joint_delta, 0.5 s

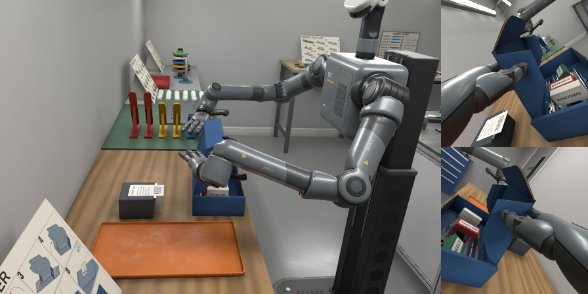R joints 20 55 -20 95 114 -56 -65, 577 -201 142, 17 44 -88, 30 83 48, 49, tips 73 85 87, 34 146 93, 6 156 97, -22 147 93. L joints 22 34 -11 91 94 -69 -61, 593 140 139, 13 -45 -88, -23 85 -47, 49, tips 72 -86 87, 34 -147 92, 6 -156 98, -22 -147 93. Torso joints 704. Base. Camera 665 1212 693, -12 -92 -37, -99 10 5

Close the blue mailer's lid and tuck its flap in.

R457511505542494523500498t498502499i500501499m500500500r500500500 L457506505540497509498496t497497499i500500499m500499499r500500500 B500500500
